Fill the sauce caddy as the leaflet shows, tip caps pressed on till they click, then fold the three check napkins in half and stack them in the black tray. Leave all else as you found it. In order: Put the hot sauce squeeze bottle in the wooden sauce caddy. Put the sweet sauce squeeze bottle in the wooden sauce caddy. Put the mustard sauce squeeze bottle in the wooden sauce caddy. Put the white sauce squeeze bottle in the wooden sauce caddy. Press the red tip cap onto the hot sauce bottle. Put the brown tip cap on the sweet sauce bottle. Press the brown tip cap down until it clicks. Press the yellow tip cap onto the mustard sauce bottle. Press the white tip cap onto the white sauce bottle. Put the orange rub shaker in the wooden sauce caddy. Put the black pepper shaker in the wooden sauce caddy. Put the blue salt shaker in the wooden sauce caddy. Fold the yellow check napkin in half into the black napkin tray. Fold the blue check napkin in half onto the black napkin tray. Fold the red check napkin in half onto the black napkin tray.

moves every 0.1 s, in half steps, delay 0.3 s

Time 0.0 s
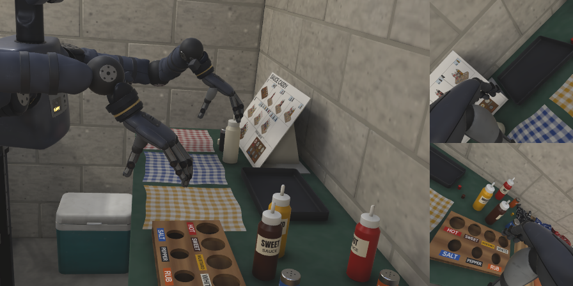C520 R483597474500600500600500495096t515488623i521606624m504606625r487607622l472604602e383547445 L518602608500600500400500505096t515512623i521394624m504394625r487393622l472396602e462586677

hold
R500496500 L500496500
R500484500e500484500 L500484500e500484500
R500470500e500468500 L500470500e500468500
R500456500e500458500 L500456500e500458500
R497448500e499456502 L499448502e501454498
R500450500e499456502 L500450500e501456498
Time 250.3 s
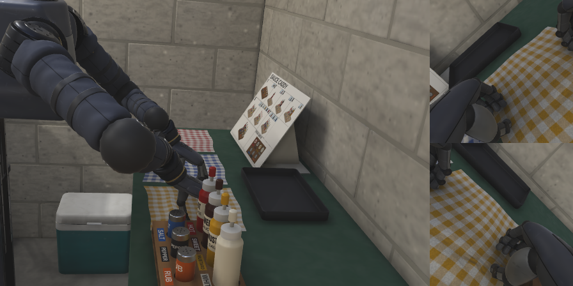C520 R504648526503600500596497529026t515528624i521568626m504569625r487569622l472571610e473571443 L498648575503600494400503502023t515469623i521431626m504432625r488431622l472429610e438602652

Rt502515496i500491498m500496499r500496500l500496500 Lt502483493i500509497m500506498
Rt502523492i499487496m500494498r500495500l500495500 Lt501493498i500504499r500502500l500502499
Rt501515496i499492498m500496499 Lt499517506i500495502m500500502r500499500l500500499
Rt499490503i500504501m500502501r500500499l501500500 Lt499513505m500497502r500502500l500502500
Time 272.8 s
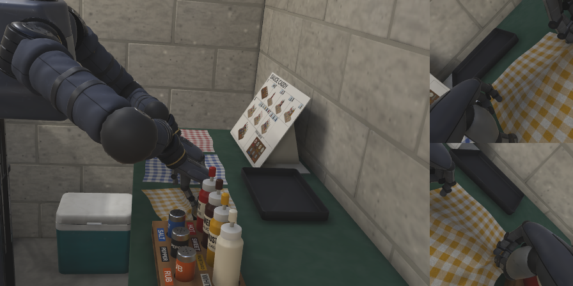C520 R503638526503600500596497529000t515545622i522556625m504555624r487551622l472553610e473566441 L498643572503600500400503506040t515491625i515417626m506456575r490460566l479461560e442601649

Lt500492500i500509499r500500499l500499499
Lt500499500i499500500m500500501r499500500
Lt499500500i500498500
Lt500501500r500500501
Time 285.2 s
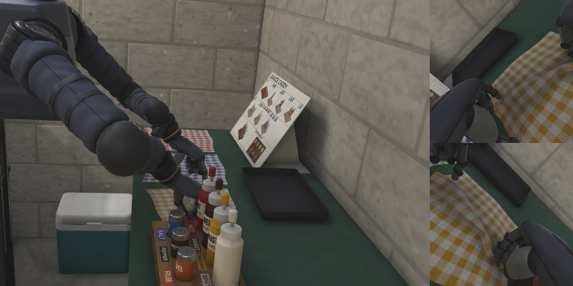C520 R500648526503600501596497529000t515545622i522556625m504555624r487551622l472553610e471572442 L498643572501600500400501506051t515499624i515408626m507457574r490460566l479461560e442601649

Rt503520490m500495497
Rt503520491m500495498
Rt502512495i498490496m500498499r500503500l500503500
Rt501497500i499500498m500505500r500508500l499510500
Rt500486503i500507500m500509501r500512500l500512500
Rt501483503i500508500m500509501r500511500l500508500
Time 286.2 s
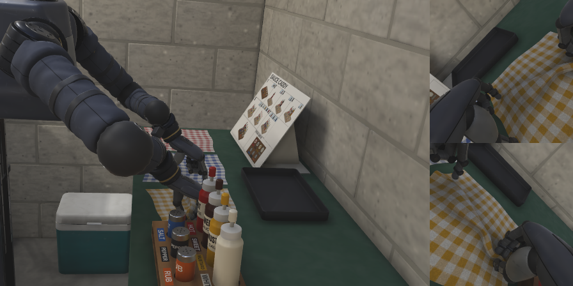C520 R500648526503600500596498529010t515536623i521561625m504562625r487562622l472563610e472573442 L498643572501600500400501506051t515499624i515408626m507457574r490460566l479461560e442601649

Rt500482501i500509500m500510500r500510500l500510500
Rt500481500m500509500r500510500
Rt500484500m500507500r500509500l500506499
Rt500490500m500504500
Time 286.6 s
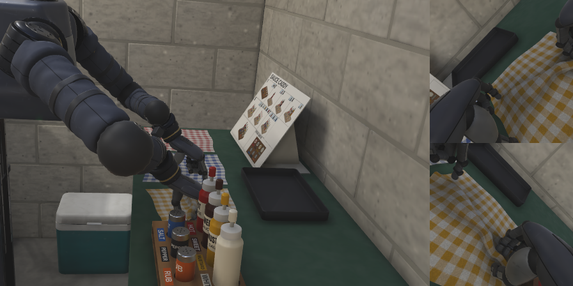C520 R500648526503600500596498529021t515529624i521566625m504566625r487565622l473567610e472572442 L498643572501600500400501506051t515499624i515408626m507457574r490460566l479461560e442601649

Rt500494500r500501500l500501500
Rt500490500i500506500m500505500r500504500l500505500
Rt500486499i500510500m500508500r500508500l500510500
Rt500486499i500509500
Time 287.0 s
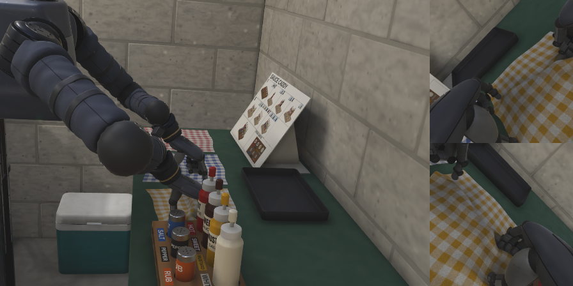C520 R500648526503600500596498529045t515514624i521574625m504575625r488576622l473577609e472572442 L498643572501600500400501506051t515499624i515408626m507457574r490460566l479461560e442601649

hold
Rt500489499i500507500m500506500r500507500l501503500
Rt500488499i500509500m500509500r500509500l501505499
Ri500507500r500507500
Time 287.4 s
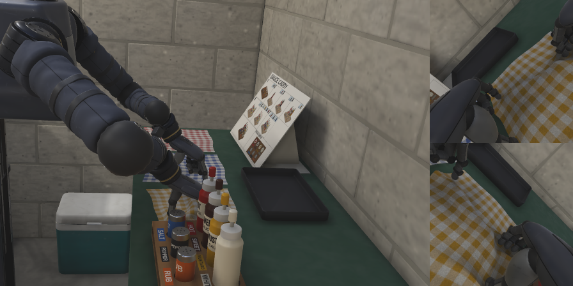C520 R500648526502600500596498529064t515504623i521583626m504583625r487583622l472586609e472572442 L498643572501600500400501506051t515499624i515408626m507457574r490460566l479461560e442601649

Rt500495500i500506500m500506500l500503499
Rt500499500i500505499m500504500
Rt500505501i500502499m500501500r500498500l499500500
Rt500515502i500496500m500497500r500494500l499496501
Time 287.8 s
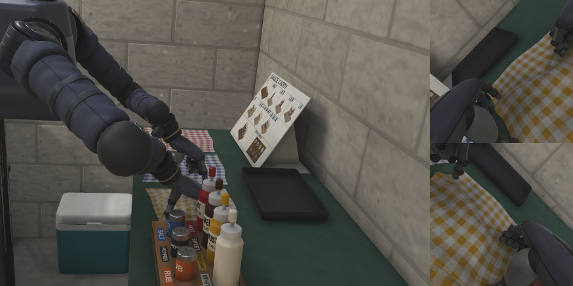C520 R500648526502600500596498529081t515493623i521589626m504590625r487592622l473591608e472573442 L498643572501600500400501506051t515499624i515408626m507457574r490460566l479461560e442601649

Rt500524502i500490501m500494500r500494500
Rt501525502i500489501m500493500r500495500l500497501
Rt501517501i500494500r500496500l500497500
Rt501510500m500497500r500495500l500495500
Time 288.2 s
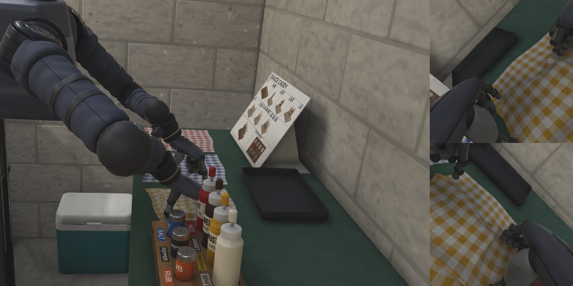C520 R500648526502600500596498529082t515495623i521591625m504592625r487590622l472591608e472573442 L498643572501600500400501506051t515499624i515408626m507457574r490460566l479461560e442601649

Rt500493499i500511499m500507500r500508500l500507498
Rt500492499r500509500
Rt500492499
Rt500494499
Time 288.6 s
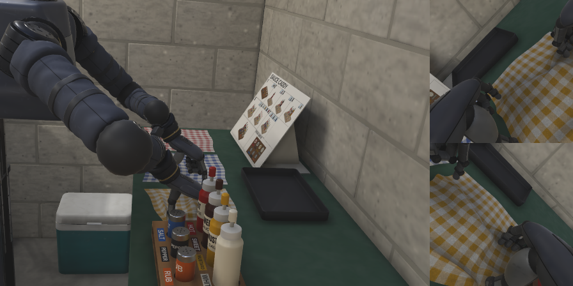C520 R499648526501600500596499529061t515507625i521581626m504585625r487584622l472585609e472572442 L498643572501600500400501506051t515499624i515408626m507457574r490460566l479461560e442601649

Rl500499500
hold
Rl500501500
Rt500498500l500501500
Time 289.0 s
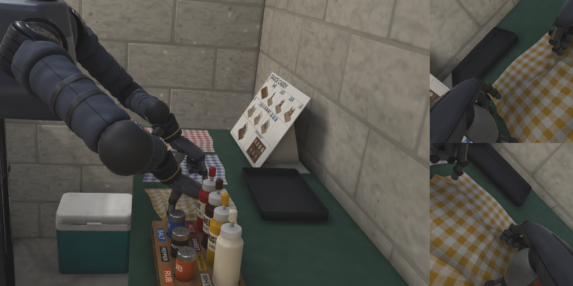C520 R500648526502600500596498529077t515500624i521592625m504592625r487592622l472594607e472572442 L498643572501600500400501506051t515499624i515408626m507457574r490460566l479461560e442601649

L504500501
Rt500499500 L510502500
L517506498500500503500
Rt500499500 L521508499499500504500
Rt500500501 L523510500499500504500
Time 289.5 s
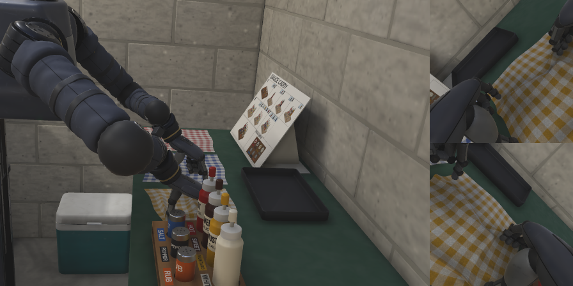C520 R500648526502600500596498529078t515499624i521592625m504592625r487592622l472594607e472572442 L498643572501600500400501506051t515499624i515408626m507457574r490460566l479461560e442601649

L523512500501500506500
L516512500
Rt500500499 L508514499
L503514500
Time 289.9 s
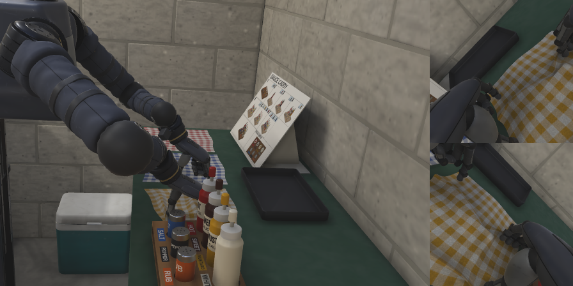C520 R500648526502600500596498529077t515500624i521592625m504592625r487592622l472594607e472572442 L502644572499600500400499506051t515499624i515408626m507457574r490460566l479461560e444601648

R498504499 L500512500
Rt500501500 L502508501
hold
L506502502
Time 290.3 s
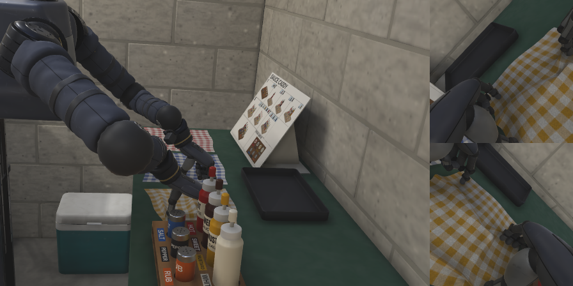C520 R500648526502600500596498529077t515500624i521592625m504592625r487592622l472594607e472572442 L505647572497600500400497506051t515499624i515408626m507457574r490460566l479461560e445601646

L509502502i500499499
L513502503i500498499
L513502503i500496499
L513502503
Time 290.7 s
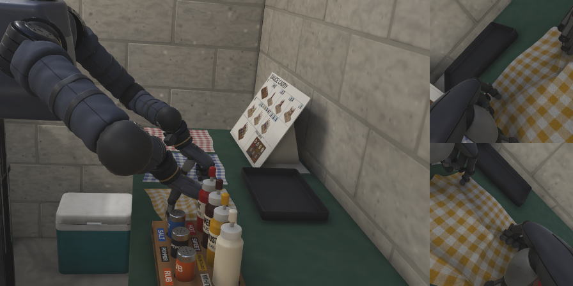C520 R500648526502600500596498529076t515501624i521592625m504592625r487592622l472594607e472572442 L505648572497600500400497506050t515499624i515410626m507457574r490460566l479461560e444602646

L512500501i500496500e510492500
L513500500
L513500500
L510500500i500501500
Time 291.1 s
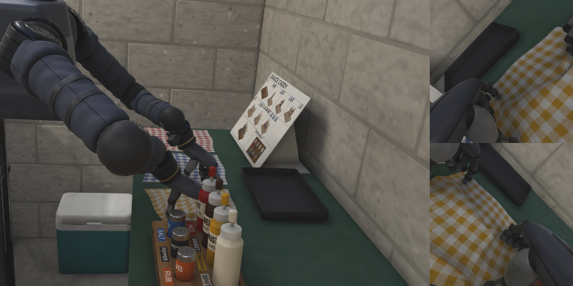C520 R500648526502600500596498529076t515501624i521592625m504592625r487592622l472594607e472572442 L507648573497600500400497506051t515499624i515409625m507457574r490460566l479461560e445601646

Rt500502501 L509500502
L507500501
hold
hold
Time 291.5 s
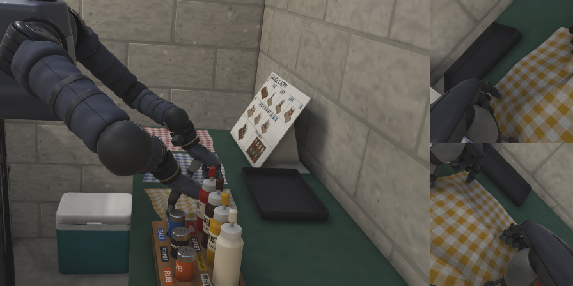C520 R500648526502600500596498529077t515501624i521592625m504592625r487592622l472594607e472572442 L510648573497600500400497506052t515499624i515407625m507457574r490460566l479461560e447600646

hold
R498502499501500496500 L502496501
R497500498503500492500 L502492501
R496498499503500490500 L500486500
R496498499503500490500 L498484499
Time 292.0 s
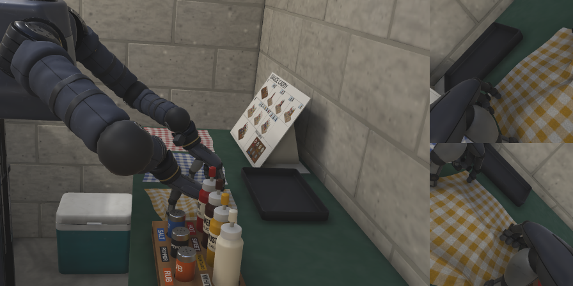C520 R500648526502600500596498529076t515501625i521592625m504592625r487592622l472594607e472572442 L511648573497600500400497506051t515499624i515408625m507457574r490460566l479461560e447600645

R494500498t500501499e497500498 L498486499
R491502498 L497488500t500495500i500505500
R488502499t500499499 L493490499t500487500i500513500
R484502498 L490492500i500513500
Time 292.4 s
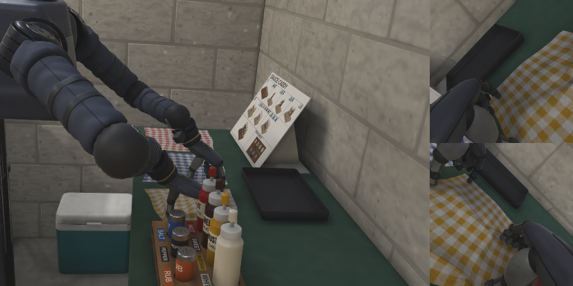C520 R499647526508600502595492529075t515502625i521592625m504592625r487592622l472594607e470574441 L511646573497600500400497506051t515499624i515407625m507457574r490460566l479461560e448599646

R482502496t501497500 L486496499500500497500t500498500i500503500
R481502498t501496500 L484498498t501489499i501511499m500500498r500500498l500500498
R481502498t501495500 L484500498t500497500i500503500m499500500r499500500l501500500
R481500498 L484500498500500497500t500497500m500500501
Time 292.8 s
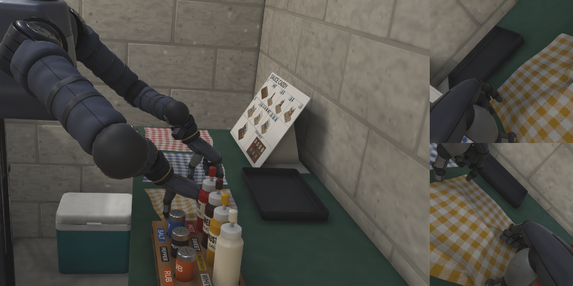C520 R497647526508600502595491529073t515505624i521592625m504592625r487592622l472594607e470573441 L509643573497600500400497506036t515488624i515419625m507457574r490460566l479461560e448599646

R481500498 L483500499m500500501r500500501l500500501
R481500498 L483500499
R484500498t500501500 L483500499501500498500
R484500498 L482500496500500497500
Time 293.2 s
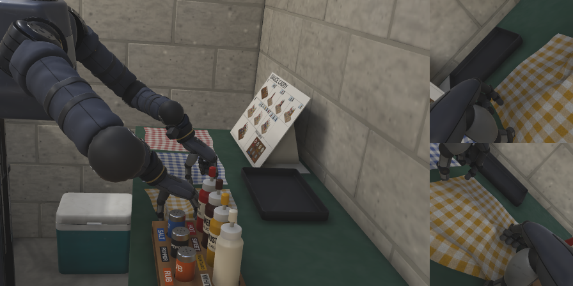C520 R493648525508600502595491529077t515501624i521592625m504592625r487593622l472594607e468575440 L506643572499600500400499506028t515483624i515424625m506457574r490460566l479461560e446600647

R486500499 L482500496
R488500499 L484500498
R491500498 L487502500501500498500
R493500499 L493500499
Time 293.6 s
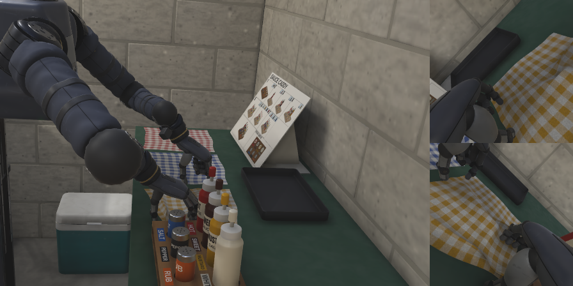C520 R490648525508600502595491529077t515501624i521592625m504592625r487593622l472594607e467576439 L503643572501600500400501506029t515484624i515423625m506457574r490460566l478461560e444601648

hold
hold
R500500500 L500500500
hold
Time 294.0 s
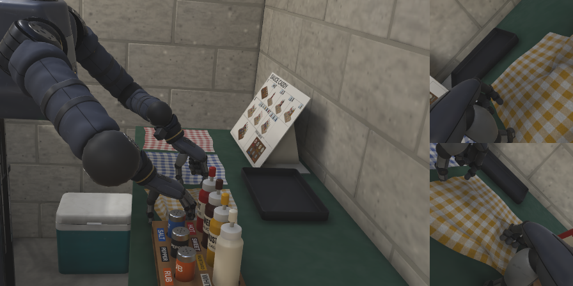C520 R488648524508600502595491529076t515501624i521592625m504592625r487593622l472594607e466576439 L500643572502600500400502506029t515484624i515423625m506457574r490460566l478461560e443602648

Rt499500500
Lt500503501i500496501m500500504r500500501
Lt500512501i502489501m499497520r500502511l501501504
Lt500520501i504479501m498477542r498488541l501500525
Lt500523498i505479499m498445544r497461553l497476545
Lt500517497m499448527r497435539l492442538
Li502493498m500466507r499445513l492438515
